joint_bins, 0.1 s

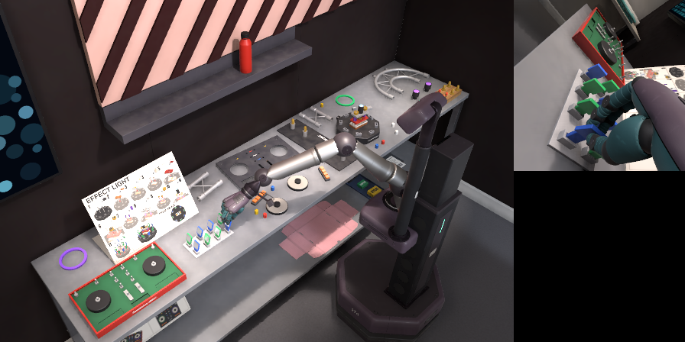R joints -49 52 13 59 29 22 -66, 433 664 70, 24 27 -93, -4 96 27, 1, tips 15 38 124, 23 55 126, 6 55 125, -10 40 63, -21 39 57. Torso joints 444. Base. Camera -707 1461 1588, 57 -48 -67, -65 -76 -1

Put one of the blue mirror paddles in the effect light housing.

130 119 124 134 127 135 134 1 128 128 128 128 128 128 128 128 128 128 128 128 128 127 127 128 128 128 128
